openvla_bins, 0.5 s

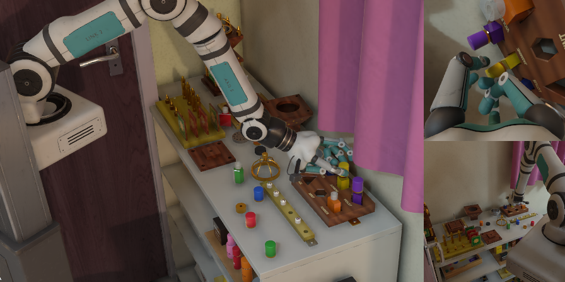R 327 69 1709, 87 45 20, -6 -31 95, 30, tips 0 -26 147, -22 7 87, -9 -14 111, -15 21 147, -39 -13 146. Base. Camera 1115, -8 -83 -55

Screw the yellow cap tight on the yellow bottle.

130 130 126 122 59 81 51 128 128 128 128 128 128 128 128 128 128 128 128 128 128 128 128 128 128
